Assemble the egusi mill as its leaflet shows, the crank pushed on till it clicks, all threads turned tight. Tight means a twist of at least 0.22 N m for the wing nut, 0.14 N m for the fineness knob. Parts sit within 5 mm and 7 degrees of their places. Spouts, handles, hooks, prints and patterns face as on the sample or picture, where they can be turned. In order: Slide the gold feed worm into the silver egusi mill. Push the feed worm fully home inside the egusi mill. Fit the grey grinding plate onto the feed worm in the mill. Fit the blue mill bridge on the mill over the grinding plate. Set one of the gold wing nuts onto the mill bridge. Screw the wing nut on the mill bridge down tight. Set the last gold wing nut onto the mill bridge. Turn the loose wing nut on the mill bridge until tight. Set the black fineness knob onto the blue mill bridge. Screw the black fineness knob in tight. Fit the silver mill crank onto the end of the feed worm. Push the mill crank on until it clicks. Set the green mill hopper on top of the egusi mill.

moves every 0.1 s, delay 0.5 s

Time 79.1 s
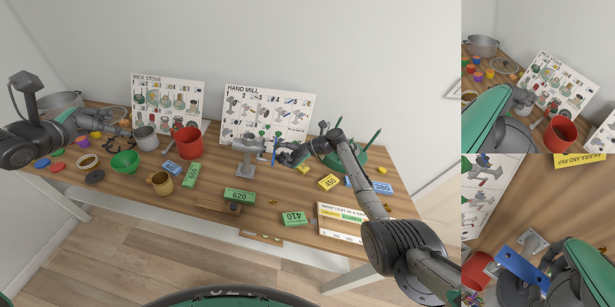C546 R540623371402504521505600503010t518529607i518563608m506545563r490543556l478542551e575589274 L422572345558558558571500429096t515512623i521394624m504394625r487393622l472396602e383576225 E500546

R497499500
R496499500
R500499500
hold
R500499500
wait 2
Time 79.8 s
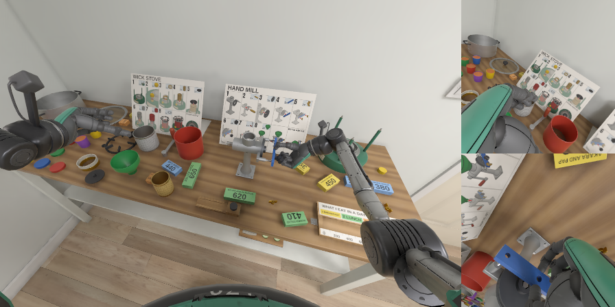C546 R539623371402505521505600503010t518529607i518564608m506545563r490543556l478542551e575589274 L422572345558558558571500429096t515512623i521394624m504394625r487393622l472396602e383576225 E500546

hold
R503500499
R505500498
R505500498
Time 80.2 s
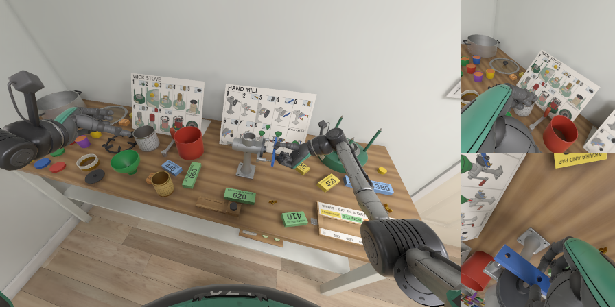C546 R540623371402505521505600503010t518529607i518563608m506545563r490543556l478542551e575589274 L422572344558557558571500429096t515512623i521394624m504394625r487393622l472396602e383576225 E500546

hold
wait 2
R500499500
R499498500501500499500
R497497501502500499500
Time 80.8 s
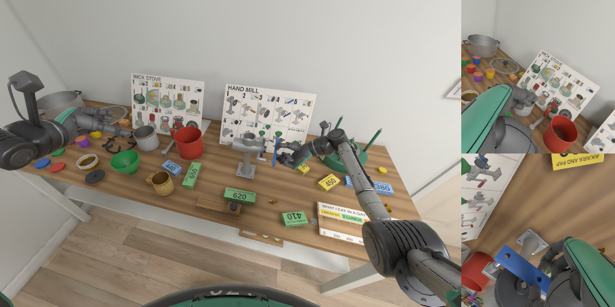C546 R541623370402504521505600503010t518529607i518563608m506545563r490543556l478542551e575589274 L422572344558557558571500429096t515512623i521394624m504394625r487393622l472396602e383576225 E500546

R495498501
R494499502
R494499502
R494499502
R494500501
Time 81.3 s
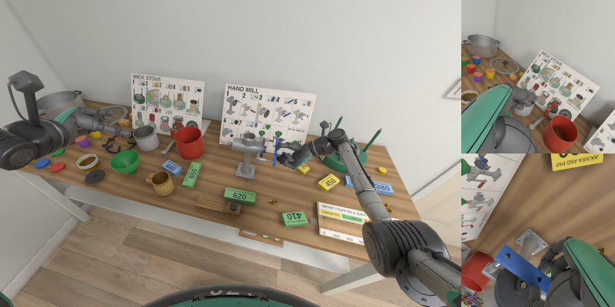C546 R541623370402505521505600503010t518529607i518563608m506545563r490543556l478542551e575589274 L422572344558557558571500429096t515512623i521394624m504394625r487393622l472396602e383576225 E500546

R494500501
R494499501
R493499501
R500499499
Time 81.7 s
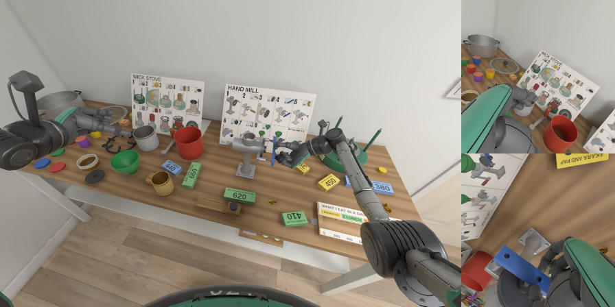C546 R539623371402505521506600505010t518529607i518563608m506545563r490543556l478542551e575589274 L422572345558557558571500429096t515512623i521394624m504394625r487393622l472396602e383576225 E500546

hold
hold
hold
hold
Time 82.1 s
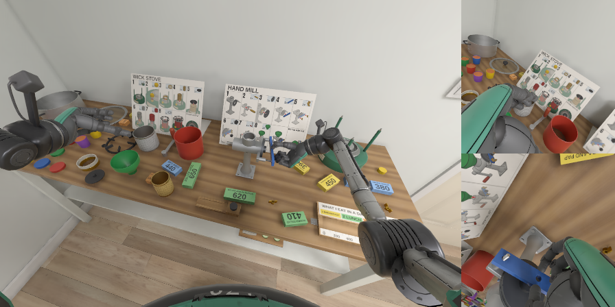C546 R537623372402505521506600504010t518529607i518564608m506545563r490543556l478542551e574589274 L422572345558558558571500429096t515512623i521394624m504394625r487393622l472396602e383576225 E500546

hold
R504500498
R508500497
R511499496
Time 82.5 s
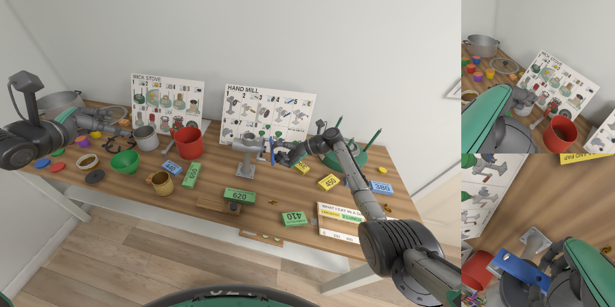C546 R537623371402505521506600504010t518529607i518563608m506545563r490543556l478542551e574589274 L422572344558558558571500429096t515512623i521394624m504394625r487393622l472396602e383576225 E500546

R510499497
R507499498
hold
hold
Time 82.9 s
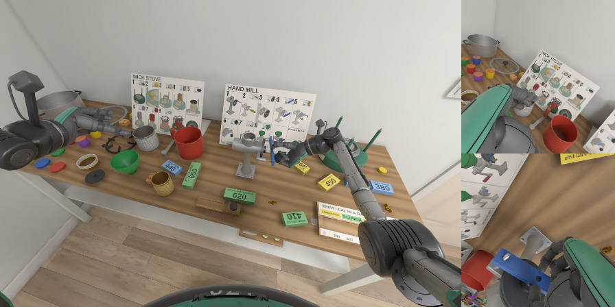C546 R537623371402505521506600505010t518529607i518563608m506545563r490543556l478542551e574589274 L422572344558558558571500429096t515512623i521394624m504394625r487393622l472396602e383576225 E500546

hold
R499499499500505500500
R499499499500510500500
R499500498499512501500
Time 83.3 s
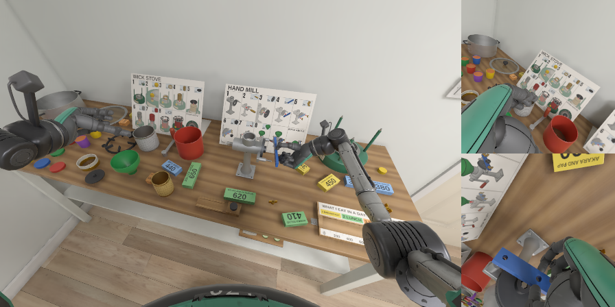C546 R541623370402505521506600504010t518529607i518563608m506545563r490543556l478542551e576589273 L422572344558558558571500429096t515512623i521394624m504394625r487393622l472396602e383576225 E500546

R499499499499511501500
R498499499500507501500
hold
hold
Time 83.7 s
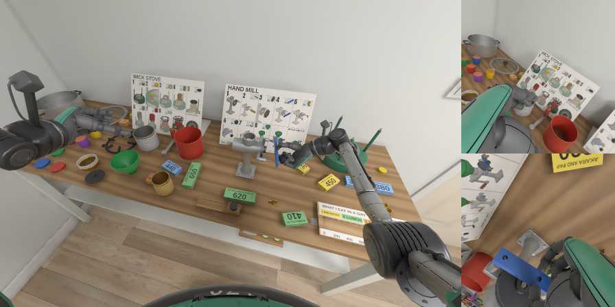C546 R541623370403505523506600504010t518529607i518563608m506545563r490543556l478542551e576590272 L422572344558558558571500429096t515512623i521394624m504394625r487393622l472396602e383576225 E500546

hold
R499500501499499500500
R498500502497499500500
R496500502496499500500
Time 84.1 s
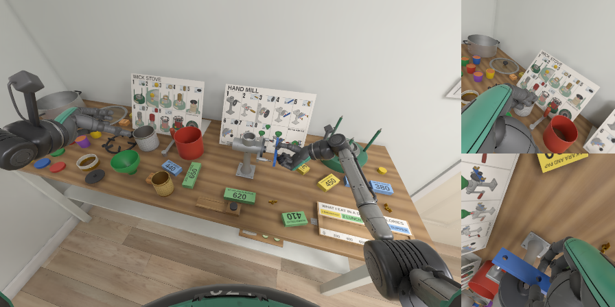C546 R541623371407504537506600503010t518529607i518563608m506545563r490543556l478542551e575594266 L422572345558557558571500429096t515512623i521394624m504394625r487393622l472396602e383576225 E500546

R494500502
R494500501
R500499500
hold
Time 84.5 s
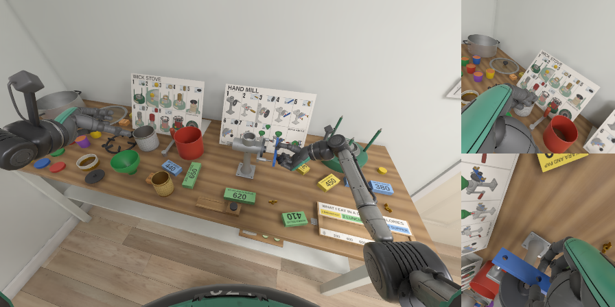C546 R541623371407504537505600502010t518529607i518563608m506545563r490543556l478542551e575594266 L422572344558558558571500429096t515512623i521394624m504394625r487393622l472396602e383576225 E500546

hold
hold
hold
hold
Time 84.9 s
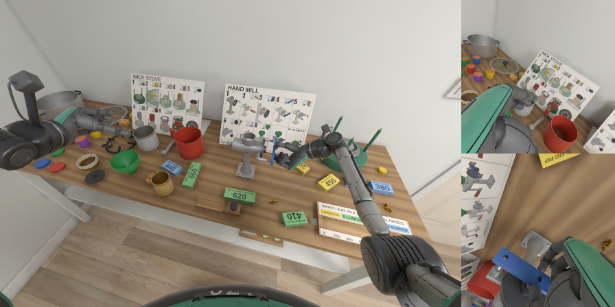C546 R539623371407505536505600499010t518529607i518563608m506545563r490543556l478542551e574593268 L422572345558558558571500429096t515512623i521394624m504394625r487393622l472396602e383576225 E500546

hold
R499500500
R497500500
R496500501
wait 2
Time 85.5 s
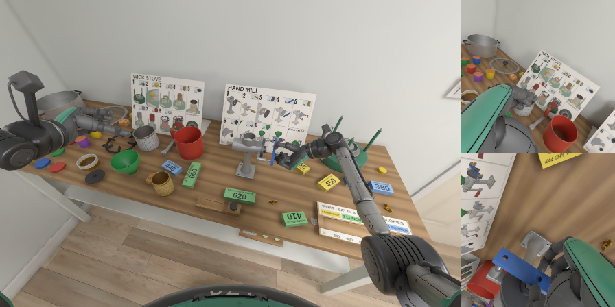C546 R539623371407505536505600499010t518529607i518563608m506545563r490543556l478542551e574593268 L422572345558557558571500429096t515512623i521394624m504394625r487393622l472396602e383576225 E500546

R500499500
hold
hold
hold
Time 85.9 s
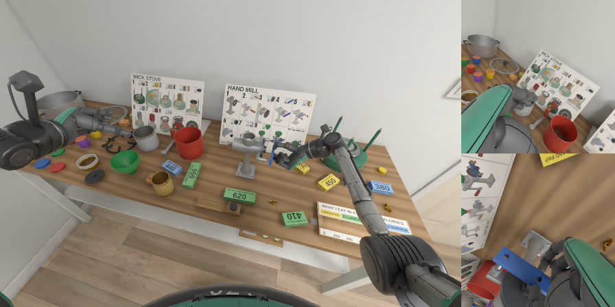C546 R538623372407505536505600499010t518529607i518563608m506545563r490543556l478542551e574593269 L422572345558557558571500429096t515512623i521394624m504394625r487393622l472396602e383576225 E500546

hold
hold
R505499499
R509499498t499512494i502487493
R509500498
R504500499
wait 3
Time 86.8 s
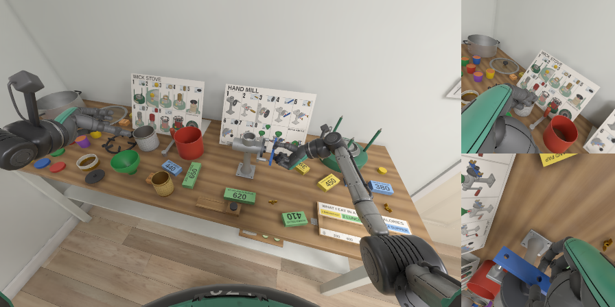C546 R539623371407505536505600499010t518529607i518563608m506545563r490543556l478542551e574593268 L422572345558557558571500429096t515512623i521394624m504394625r487393622l472396602e383576225 E500546

hold
R499499500500499500500
R497499501499498500500
R495498501499498500500
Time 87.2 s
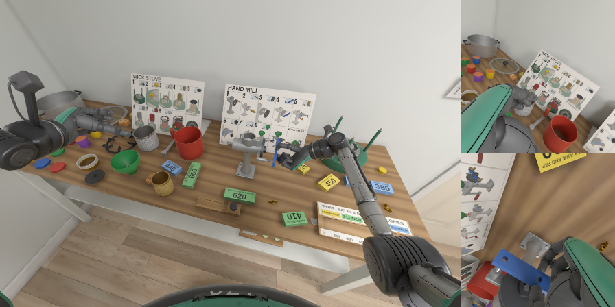C546 R541623371407505536505600499010t517529607i518564608m506545563r490543556l478542551e575593268 L422572344558558558571500429096t515512623i521394624m504394625r487393622l472396602e383576225 E500546

R494499501
R494500501
R494500501
R494499501
R494499502t502511495
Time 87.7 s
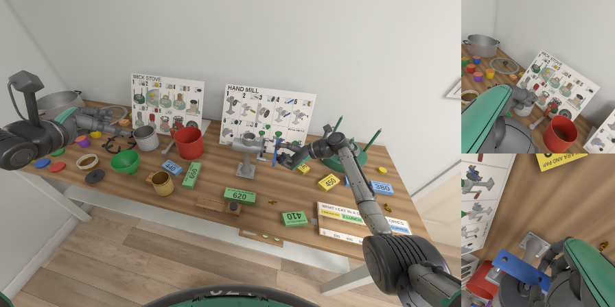C546 R541623371406505535505600499010t517529607i518564608m506545563r490543556l478542551e575593269 L422572345558557558571500429096t515512623i521394624m504394625r487393622l472396602e383576225 E500546

R501499500
hold
hold
hold
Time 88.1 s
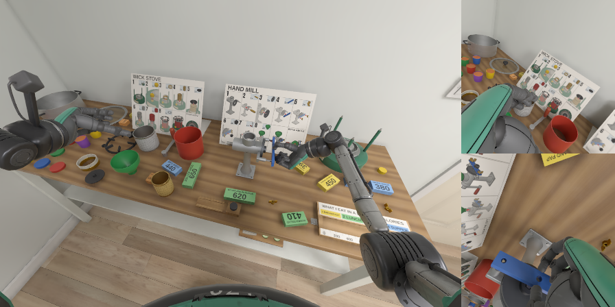C546 R538623371406506534505600498010t516529607i518564608m506545563r490543556l478542551e574593270 L422572345558557558571500429096t515512623i521394624m504394625r487393622l472396602e383576225 E500546

hold
hold
R499500500
R497500500
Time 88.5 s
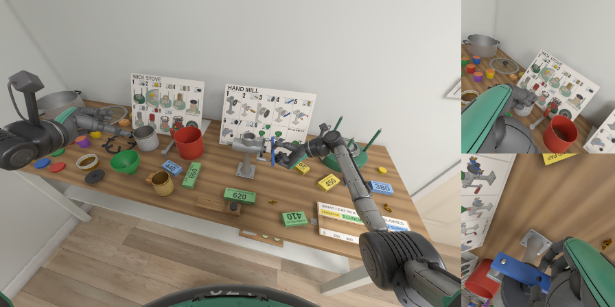C546 R538623372406506534505600498010t517529607i518564608m506545563r490543556l478542551e574593270 L422572344558558558571500429096t515512623i521394624m504394625r487393622l472396602e383576225 E500546

R496499500
hold
hold
hold
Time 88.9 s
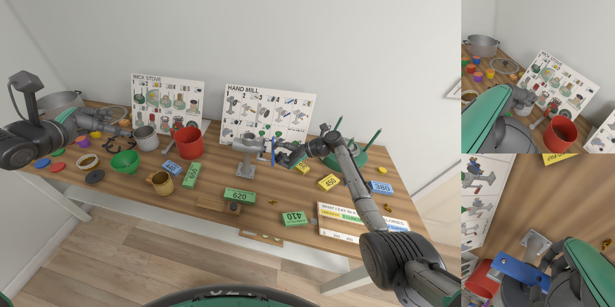C546 R538623372406506534505600498010t517529607i518564608m506545563r490543556l478542551e574593270 L422572345558557558571500429096t515512623i521394624m504394625r487393622l472396602e383576225 E500546

hold
hold
R499499500498501501500
R498499500497503501500
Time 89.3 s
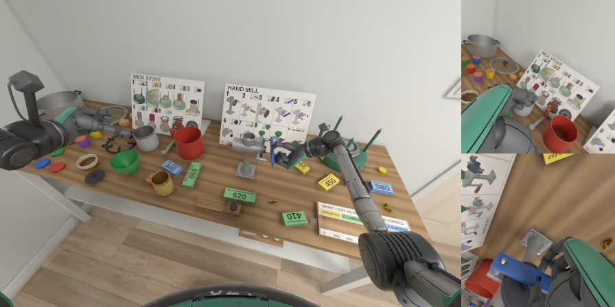C546 R537623372406506534505600498010t517529607i518564608m506545563r490543556l478542551e573593270 L422572344558558558571500429096t515512623i521394624m504394625r487393622l472396602e383576225 E500546

R496499500498505501500
R496499500499506500500
hold
R499499500500502500500
hold
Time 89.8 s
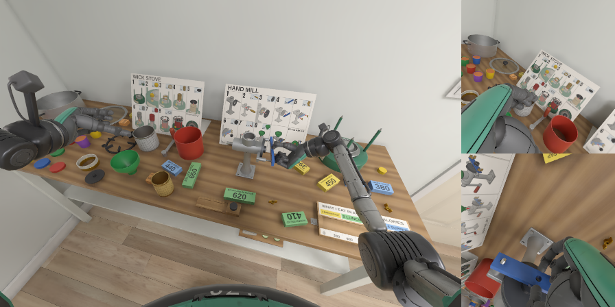C546 R537623372406506534505600498010t517529607i518564608m506545563r490543556l478542551e573593270 L422572344558558558571500429096t515512623i521394624m504394625r487393622l472396602e383576225 E500546

R500500500
hold
hold
R497499500
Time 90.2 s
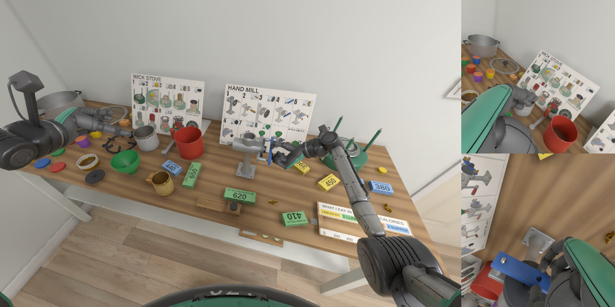C546 R536623372409506540504600495010t517529607i518564608m506545563r490543556l478542551e573594268 L422572345558557558571500429096t515512623i521394624m504394625r487393622l472396602e383576225 E500546

R495499501
R494499501
R495500501
R495500501
R496499501
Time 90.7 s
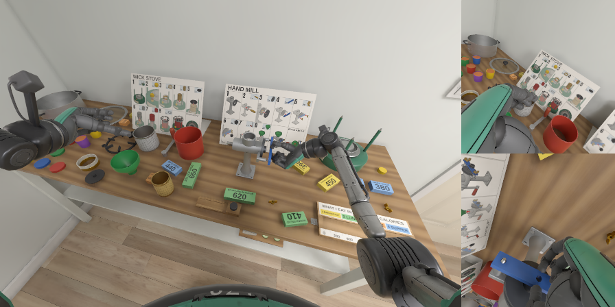C546 R536623372409505541504600496010t517529607i518564608m506545563r490543556l478542551e573594268 L422572344558557558571500429096t515512623i521394624m504394625r487393622l472396602e383576225 E500546

hold
R500499500
hold
hold
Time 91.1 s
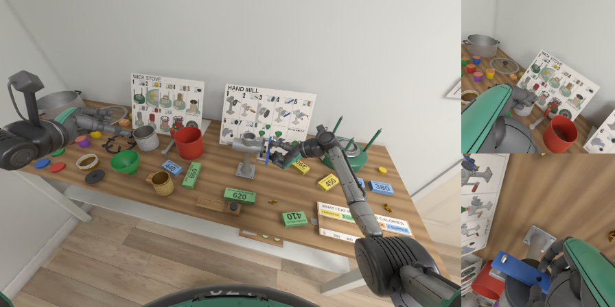C546 R534623373409505541504600496010t517529607i518564608m506545563r490543556l478542551e572594268 L422572345558557558571500429096t515512623i521394624m504394625r487393622l472396602e383576225 E500546

hold
hold
hold
R499500500t501506498i501493497
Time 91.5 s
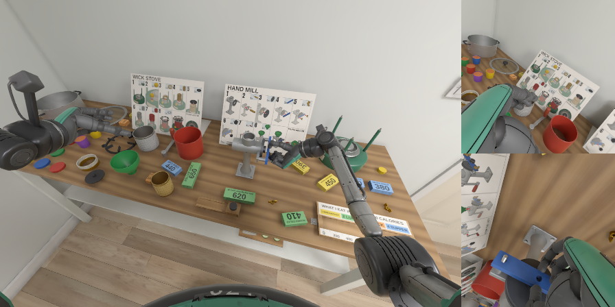C546 R534623373409505541504600496010t517529607i518564608m506545563r490543556l478542551e571594268 L422572345558558558571500429096t515512623i521394624m504394625r487393622l472396602e382576225 E500546

Rt500500499i500499500
Rt500499500i500501500
Rt500498500i500502500
Rt500497501i500502500
Rt500497500i500503500
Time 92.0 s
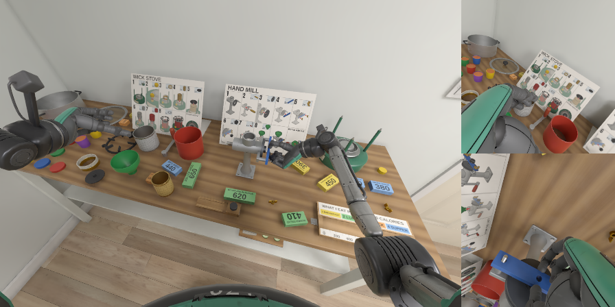C546 R534623373409505541504600496010t517529607i518564608m506545563r490543556l478542551e571594268 L422572345558558558571500429096t515512623i521394624m504394625r487393622l472396602e383576225 E500546

Rt499492501i499508499m500499504r500498504l500499503
Rt499494500m500498507r500499503
Rm500498507r500498507l501498506
Rt500499499i499501500m500500506r500500504l500499503
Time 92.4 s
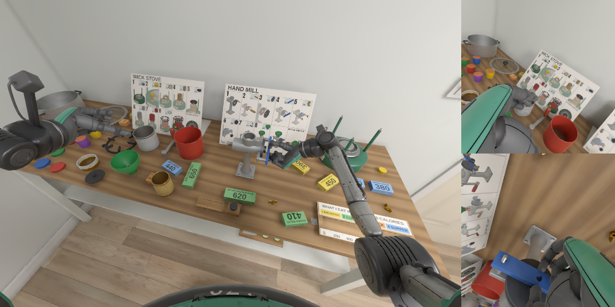C546 R534623373409505541504600495012t517528606i518565608m506545563r490543556l478542551e572594268 L422572345558557558571500429096t515512623i521394624m504394625r487393622l472396602e383576225 E500546

Rm500501504r500500504
Rm500501503r500500502l500500502
Rr500500502
Rm500500501
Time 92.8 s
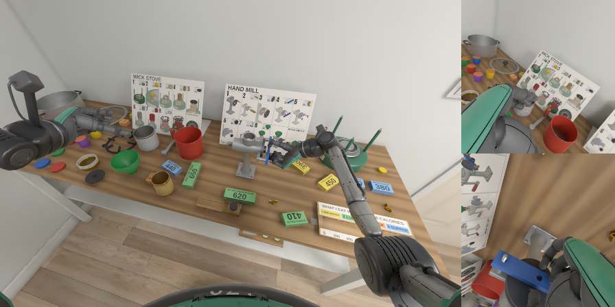C546 R534623373409505541504600495022t516521607i517572608m506543567r490542559l478541553e572594268 L422572345558557558571500429096t515512623i521394624m504394625r487393622l472396602e383576225 E500546

Rr500499501l501500502
R502500499r500499501
R508500498r500499501
R516500496l500499501
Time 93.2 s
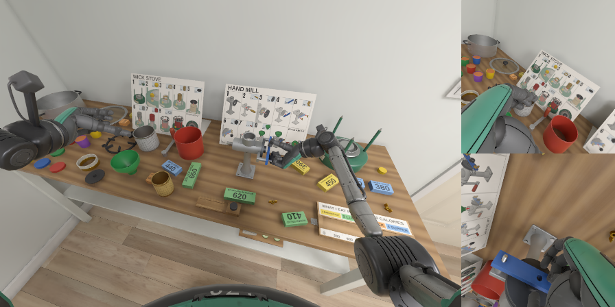C546 R534623373409505541504600495023t516520606i516573608m506544573r490541564l478540557e572594268 L422572345558557558571500429096t515512623i521394624m504394625r487393622l472396602e383576225 E500546

R525499493
R531500491
R529500492
R521500495
R511500498
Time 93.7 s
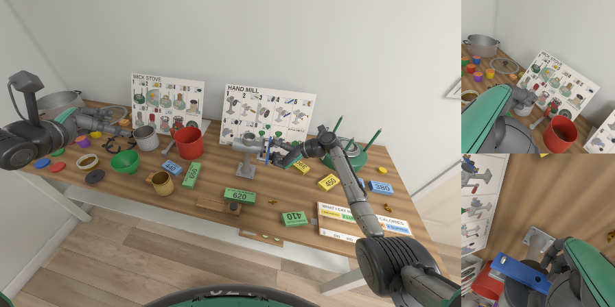C546 R536623372409506541504600495023t516520606i516573608m506543574r490540566l479540559e572594268 L422572345558557558571500429096t515512623i521394624m504394625r487393622l472396602e383576225 E500546

R503500499
hold
hold
hold
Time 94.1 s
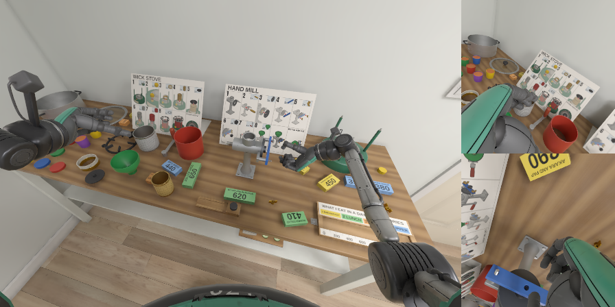C546 R547623369409506541504600495023t516520606i516573608m506543574r490540566l478539560e577594266 L422572345558557558571500429096t515512623i521394624m504394625r487393622l472396602e383576225 E500546

Rt500500501i500501502
Rt501496508i499507510
Rt502485516i498519516
Rt500474515i499525513
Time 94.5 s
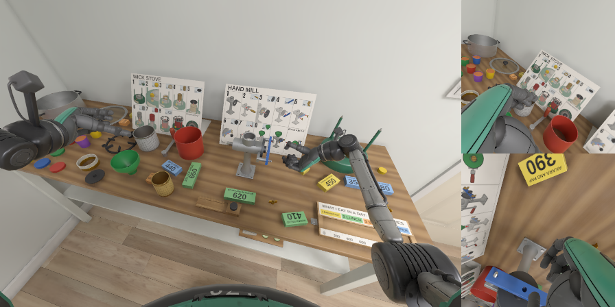C546 R549623369409506541504600495023t516520606i516573608m506543574r490540566l478539560e578594265 L422572345558557558571500429096t515512623i521394624m504394625r487393622l472396602e383576225 E500546

Rt499474509i500520506
Ri501513500
Rt498492499
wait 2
R500500498502497498500t500510501i500495501
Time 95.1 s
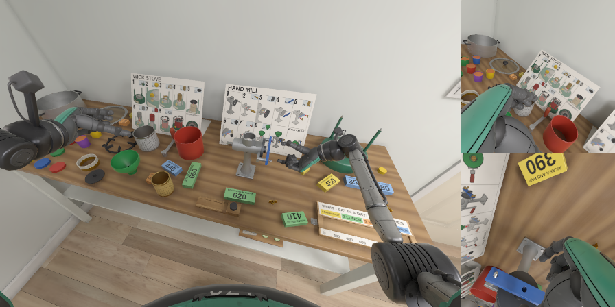C546 R549623369409506541504600495055t517500623i514597624m506543574r490540566l478539560e578594265 L422572345558557558571500429096t515512623i521394624m504394625r487393622l472396602e383576225 E500546

R500501497503494495500t500516502i500489502
R500502495505491492500t500516501i500489501
R500503494507489490500t500512500i500488500
R500504492508488488500t500511500i500488500
R499504492509487487500t500513500i500488500
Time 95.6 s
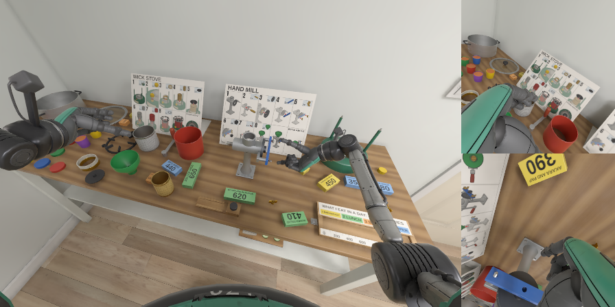C546 R548623369409505541504600495071t515488623i515606624m506543574r490540566l478539560e578594265 L422572345558557558571500429096t515512623i521394624m504394625r487393622l472396602e383576225 E500546

R499503492509486488500t500513500i500487500
R499503492509486488500t500510500i500488500
R499503492508487488500t500509500i500488500
R499504491508487487500t500508500i500488500
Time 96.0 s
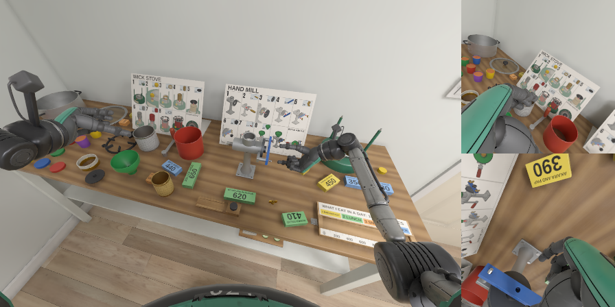C546 R548624367406512531514599503047t515506625i515592625m506543574r490540566l478539560e579593265 L422572345558557558571500429096t515512623i521394624m504394625r487393622l472396602e383576225 E500546

R498504491509487488500t500501499i500497499
R498504491509486488500t501509498i501490498m500500498r500500499l501501498
R498503492508486488500t500503500i500497500m500500501r500500501l501500500
R498503492508487487500t500505499i500494499m500500499r500500499l500500499
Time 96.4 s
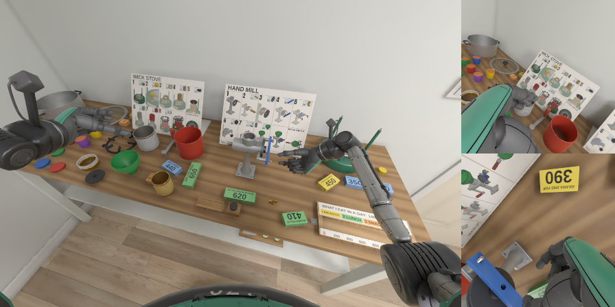C546 R548626363405526515528594519025t515520625i515576625m506543574r490540566l478539560e582592265 L422572345558557558571500429096t515512623i521394624m504394625r487393622l472396602e383576225 E500546

R498503492509487488500t499498501i499503501m500500501r500500501l500500501
R498504491509487488500t500503500i500498500
R498503491509486488500t501511497i502490497m500500498r500501498l500501498
R497503491508486488500t500503499i500497499m500500501r499500500l501500500
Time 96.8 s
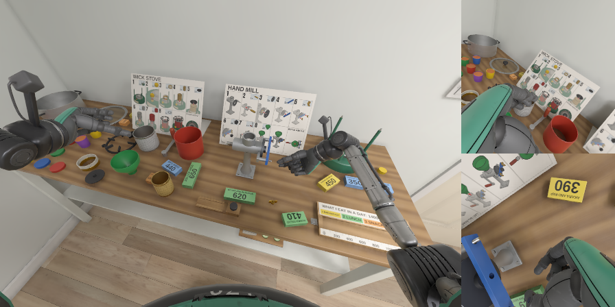C546 R547628359409541502539585535013t515527624i516566625m506544574r490540566l479539559e584592263 L422572345558557558571500429096t515512623i521394624m504394625r487393622l472396602e383576225 E500546

R497503491508486488500t499496501i499504501r500500501l500500501
R497504491508487488500l500500501
R497504490509487488500
R497504490509487488500
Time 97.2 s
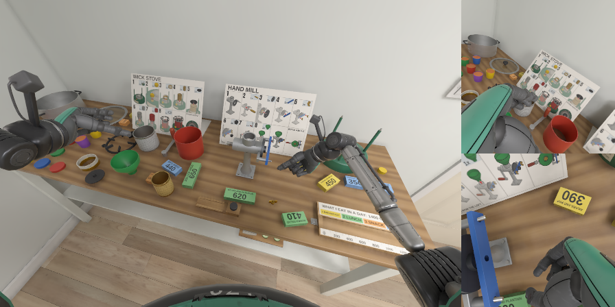C546 R547630355418556492545573552009t515530624i515564625m506543574r490540566l479539560e587592261 L422572345558557558571500429096t515512623i521394624m504394625r487393622l472396602e383576225 E500546

R497504490509487488500
R497504490508487488500
R497504490508486488500
R497504490508486487500
